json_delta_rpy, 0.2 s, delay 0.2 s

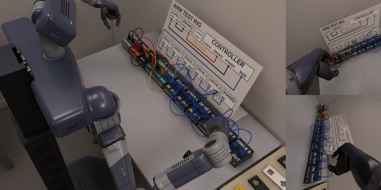R 459 -397 202, 56 0 -83, 36 90 24, 15, tips 15 26 124, 15 68 126, 7 44 74, -10 40 66, -22 39 59. L 380 280 313, 1 -34 -94, -100 -1 0, 15, tips 15 -26 124, 15 -68 125, 7 -43 74, -10 -40 66, -21 -39 59. Base. Camera -115 -774 1117, 35 57 -74, 85 -53 0

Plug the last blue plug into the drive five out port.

{"right": {"position": {"x": -22.0, "y": 34.1, "z": 8.6}, "rotation": {"roll": 3.4, "pitch": 4.5, "yaw": -5.8}, "grip": 0.15}, "left": {"position": {"x": 0.1, "y": 0.3, "z": -0.1}, "grip": 0.15}}
